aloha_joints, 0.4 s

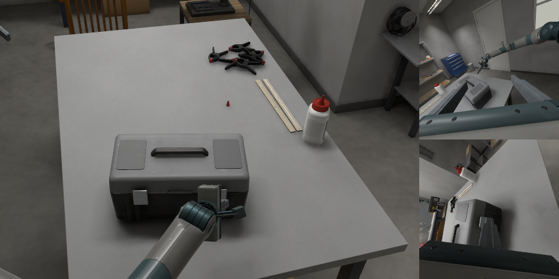R joints 16 72 -19 86 -98 34 64, 680 -635 169, 78 11 -61, -55 -34 -76, 0. L joints 58 25 -21 102 110 -84 142, 576 38 483, -12 -95 -30, -98 16 -12, 128. Torso joints 835. Camera -80 -979 1110, 67 35 -65, 49 -87 4
[1.011, 0.438, -0.374, 1.773, 1.916, -1.473, 2.475, 1.00, 0.271, 1.261, -0.337, 1.503, -1.712, 0.591, 1.112, 0.00, 0.835]

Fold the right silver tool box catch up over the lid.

[1.011, 0.438, -0.374, 1.776, 1.916, -1.473, 2.476, 1.00, 0.358, 1.327, -0.371, 1.591, -1.808, 0.769, 1.248, 0.25, 0.835]
